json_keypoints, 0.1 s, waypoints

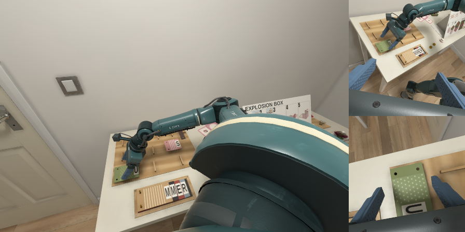R 467 -216 57, 31 43 -85, 80 -59 -1, 88. L 345 49 337, 4 -79 -61, -98 -15 14, 110. Base. Camera 83 -70 570, 50 -65 -57, -79 -61 0
{"right": {"points": [429.1, -267.7, 158.8, 423.1, -183.7, 57.6, 510.0, -247.9, 56.9]}, "left": {"points": [340.9, 144.2, 410.3, 281.5, 39.4, 346.2, 408.7, 59.0, 328.1]}, "base": [0.0, 0.0, 0.000]}

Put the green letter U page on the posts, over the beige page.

{"right": {"points": [429.0, -267.6, 154.8, 423.1, -183.7, 53.6, 510.0, -247.9, 53.0]}, "left": {"points": [340.9, 144.3, 411.0, 281.5, 39.5, 346.9, 408.8, 59.1, 328.7]}, "base": [0.3, -0.4, 0.000]}
